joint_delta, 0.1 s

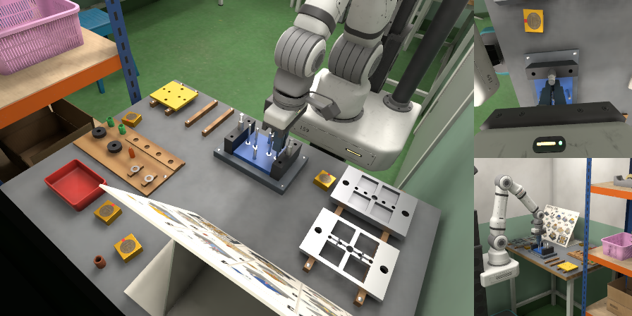R joints 4 4 136 0 40 85, 395 -24 77, 0 0 -100, 100 1 0, 5. Torso joints 393. Camera 850 153 545, -57 -36 -74, -58 81 6

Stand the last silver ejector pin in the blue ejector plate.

R500500500500500500510
